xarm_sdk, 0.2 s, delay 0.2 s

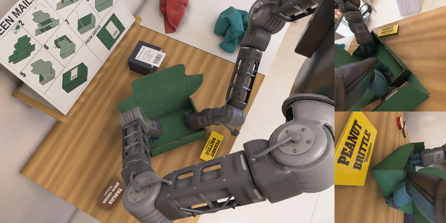R 338 11 21, 43 -51 -75, 65 75 -15, 5, tips 15 36 124, 21 56 124, 4 56 124, -12 54 121. L 458 191 45, 35 17 -92, 63 68 37, 14, tips 15 -31 124, 25 -60 125, 6 -61 125, -11 -42 57. Base. Camera 161 483 1138, 23 -36 -91, -88 -47 -4
right.set_servo_cartesian([338.2, 10.7, 20.8, -168.9, 40.5, 146.5])
right.set_gripper_position(47)
right.move_thumb(14.5, 35.7, 123.9)
right.move_index(21.1, 56.5, 124.0)
right.move_middle(4.0, 55.6, 124.1)
right.move_ring(-12.3, 54.4, 121.4)
left.set_servo_cartesian([457.7, 191.3, 45.4, 158.2, 7.6, 133.9])
left.set_gripper_position(123)
left.move_thumb(15.2, -31.4, 124.2)
left.move_index(25.1, -60.1, 124.9)
left.move_middle(5.7, -60.5, 125.1)
left.move_ring(-10.7, -42.2, 56.7)
base.move(0.0, 0.0, 0.0)

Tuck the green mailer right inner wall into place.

right.set_servo_cartesian([336.7, 9.3, 17.9, -168.6, 40.9, 146.9])
right.set_gripper_position(0)
right.move_thumb(14.8, 44.7, 121.4)
right.move_index(20.9, 51.1, 122.2)
right.move_middle(4.1, 53.1, 123.0)
right.move_ring(-12.3, 54.0, 121.3)
left.set_servo_cartesian([478.5, 169.8, 55.0, 158.2, 9.2, 134.4])
left.set_gripper_position(234)
left.move_thumb(15.0, -26.1, 124.3)
left.move_index(23.7, -67.5, 124.8)
left.move_middle(6.2, -67.9, 125.1)
left.move_ring(-9.9, -39.9, 65.7)
